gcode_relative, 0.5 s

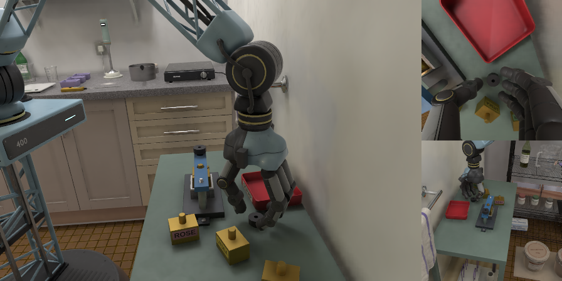R 785 -153 43, 0 0 -100, 95 -30 0, 40, tips 0 -31 176, 30 26 177, 0 32 178, -30 26 177. Camera 819 -663 403, -21 90 -38, 98 20 -5

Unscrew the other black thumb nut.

G91 G1 X-37.6 Y39.9 Z83.4 A-0.3 B0.2 C-40.8 S44.3
M100 (index) 0.0 1.1 0.1
M100 (middle) 0.0 -3.2 0.1
M100 (ring) 0.0 2.2 0.3
